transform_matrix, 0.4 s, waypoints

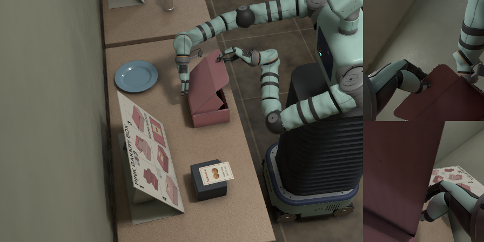R 653 -57 71, 10 19 -98, 10 98 20, 29, tips 9 19 104, 18 61 105, 4 60 105. L 499 -59 225, 93 7 -36, -36 0 -93, 0, tips 14 -36 104, 19 -45 105, 8 -45 106. Base. Camera 715 1206 1496, -2 -61 -79, -99 10 -6
right matrix: -0.991 0.095 0.099 0.653 0.113 0.976 0.187 -0.057 -0.079 0.197 -0.977 0.071; gripper: 0.029; thumb: 0.009 0.019 0.104; index: 0.018 0.061 0.105; middle: 0.004 0.060 0.105
left matrix: 0.066 -0.357 0.932 0.499 -0.998 -0.005 0.069 -0.059 -0.020 -0.934 -0.357 0.225; gripper: 0.000; thumb: 0.014 -0.036 0.104; index: 0.019 -0.045 0.105; middle: 0.008 -0.045 0.106
base: 0.000 0.000 0.000

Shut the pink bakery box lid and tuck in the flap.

right matrix: -0.991 0.098 0.089 0.654 0.113 0.976 0.188 -0.056 -0.068 0.196 -0.978 0.069; gripper: 0.030; thumb: 0.015 0.018 0.105
left matrix: 0.072 -0.084 0.994 0.505 -0.997 0.032 0.075 -0.059 -0.038 -0.996 -0.082 0.187; thumb: 0.016 -0.058 0.092; index: 0.016 -0.029 0.098; middle: 0.004 -0.035 0.101
